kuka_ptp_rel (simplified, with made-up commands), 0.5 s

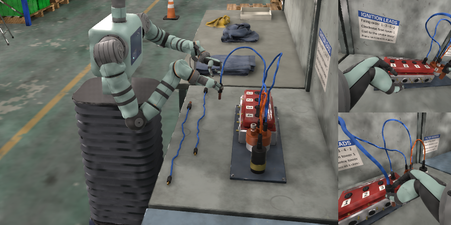R joints 17 5 -30 126 8 -99 126, 467 -54 1022, 56 56 -60, 71 -71 0, 4, tips 16 26 104, 15 49 105, 6 38 53. L joints 15 60 -28 126 50 -39 99, 437 158 1002, 15 -82 -55, -98 -17 0, 14, tips 12 -21 104, 13 -58 105, 5 -36 62. Torso joints 311. Base. Camera 573 -1705 1729, -18 88 -45, 98 18 -4

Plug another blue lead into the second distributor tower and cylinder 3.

R: GRIP(0.0)
R: SET_thumb({thumb_x 1.2, thumb_y -0.2, thumb_z 0.1})
R: SET_index({index_x 0.4, index_y 1.3, index_z 0.5})
L: PTP_REL {A1 -0.02, A2 0.04, A3 0.01, A4 -0.02, A5 0.02, A6 0.08, A7 -0.04}
